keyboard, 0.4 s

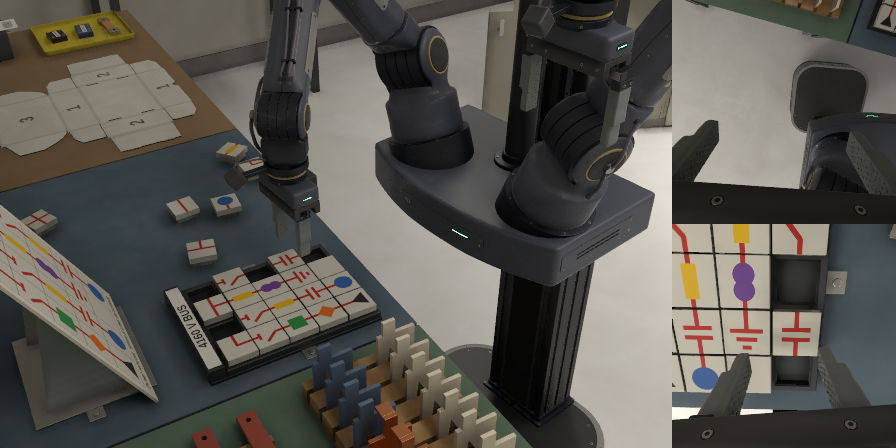R -99 772 1064, 0 100 -1, -56 1 83, 57. L 262 456 861, 0 100 0, -60 0 80, 110. Base. Camera 850, -2 57 82, 100 4 0

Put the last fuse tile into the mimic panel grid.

R> a39 f1 w106 q8 L> w1
